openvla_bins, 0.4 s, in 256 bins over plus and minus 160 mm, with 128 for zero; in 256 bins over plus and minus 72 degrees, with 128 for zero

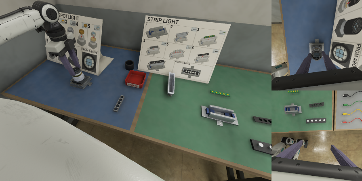R 503 173 168, 0 64 77, 88 36 -30, 128. L -316 -109 615, 0 64 77, 16 -76 64, 47. Base. Head 28 50. Camera 496, 0 -64 -77

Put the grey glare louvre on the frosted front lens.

128 128 128 128 128 128 255 128 128 128 128 128 128 130 128 128 128 128 128
